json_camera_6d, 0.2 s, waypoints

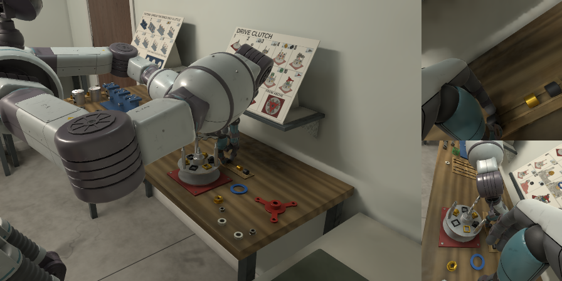R 60 -23 1049, 0 91 43, -13 -42 90, 54, tips 22 21 153, 34 95 155, 9 95 154. L 68 70 1439, 3 89 46, -77 32 -55, 8, tips 21 -38 153, 23 -79 155, 8 -54 93. Base. Camera 702, 0 -91 -42
{"right": {"position": [0.060, -0.023, 1.049], "rotation": [-0.992, 0.057, -0.112, -0.126, -0.421, 0.898], "gripper": 0.054, "thumb": [0.022, 0.021, 0.153], "index": [0.034, 0.095, 0.155], "middle": [0.009, 0.095, 0.154]}, "left": {"position": [0.068, 0.070, 1.439], "rotation": [0.638, 0.341, -0.691, -0.770, 0.316, -0.554], "gripper": 0.008, "thumb": [0.021, -0.038, 0.153], "index": [0.023, -0.079, 0.155], "middle": [0.008, -0.054, 0.093]}, "base": [0.000, 0.000, 0.000]}

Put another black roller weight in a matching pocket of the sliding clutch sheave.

{"right": {"position": [0.061, -0.023, 1.050], "rotation": [-0.992, 0.056, -0.112, -0.126, -0.421, 0.898], "gripper": 0.055, "thumb": [0.022, 0.021, 0.153], "index": [0.033, 0.095, 0.155], "middle": [0.008, 0.095, 0.154]}, "left": {"position": [0.068, 0.069, 1.439], "rotation": [0.640, 0.334, -0.692, -0.768, 0.317, -0.557], "gripper": 0.003, "thumb": [0.021, -0.040, 0.153], "index": [0.024, -0.074, 0.155], "middle": [0.008, -0.054, 0.092]}, "base": [0.000, 0.000, 0.000]}
